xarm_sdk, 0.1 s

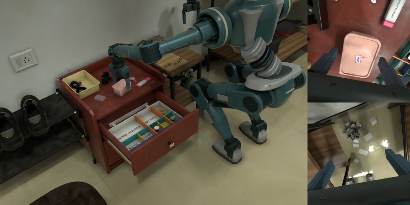R 604 -130 598, -1 0 -100, -1 -100 0, 110. L 361 571 506, 0 0 -100, -95 -31 1, 88. Base. Camera -805 1071 1386, 66 -40 -64, -56 -83 -7
right.set_servo_cartesian([603.9, -130.0, 597.8, 179.8, 0.3, -0.3])
right.set_gripper_position(850)
left.set_servo_cartesian([361.4, 570.7, 506.3, 179.7, -0.1, -72.1])
left.set_gripper_position(680)
base.move(0.0, 0.0, 0.0)

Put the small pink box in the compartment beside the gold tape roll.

right.set_servo_cartesian([603.8, -130.2, 597.9, 179.8, 0.3, -0.3])
left.set_servo_cartesian([361.4, 570.7, 490.3, 179.8, -0.1, -72.1])
left.set_gripper_position(456)
base.move(0.1, 0.0, 0.0)
